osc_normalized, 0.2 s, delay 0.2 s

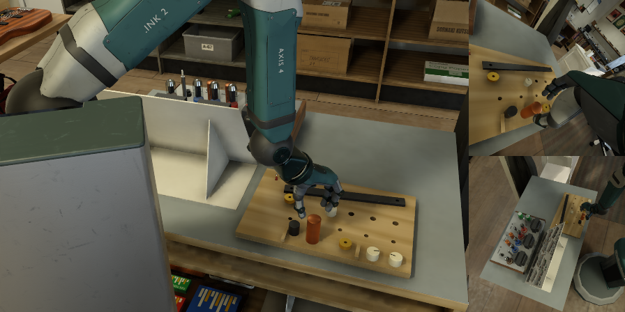R 174 -422 113, 0 0 -100, 23 -97 0, 44, tips 15 18 124, 24 76 126, 7 76 125. Base. Camera -492 -138 767, 80 -14 -59, -20 -98 -3

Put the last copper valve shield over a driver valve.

[0.000, 0.000, -0.029, 0.000, 0.000, 0.000, 0.09, 0.000, 0.000, 0.000, 0.000, 0.000, 0.000, 0.000, 0.000, 0.000, 0.000, 0.000, 0.000]
